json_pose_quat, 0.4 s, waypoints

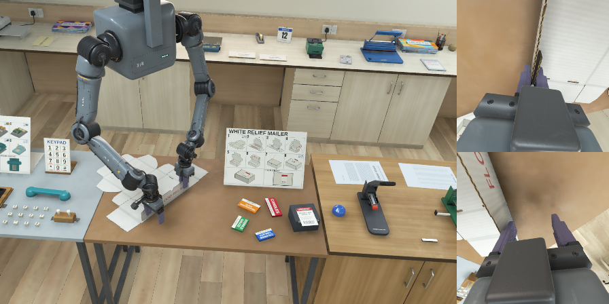R 321 -226 51, -1 7 -100, 100 8 0, 75. L 243 19 51, 0 -8 -100, -100 -7 1, 13. Base. Camera 1462 -1018 1442, -54 60 -59, 72 69 4
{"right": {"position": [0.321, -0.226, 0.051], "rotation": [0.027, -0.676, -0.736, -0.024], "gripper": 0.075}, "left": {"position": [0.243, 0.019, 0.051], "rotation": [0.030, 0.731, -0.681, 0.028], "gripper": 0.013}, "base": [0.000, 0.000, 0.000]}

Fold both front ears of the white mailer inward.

{"right": {"position": [0.268, -0.201, 0.051], "rotation": [0.002, -0.677, -0.736, 0.000]}, "left": {"position": [0.243, 0.019, 0.047], "rotation": [0.027, 0.734, -0.678, 0.029], "gripper": 0.000}}
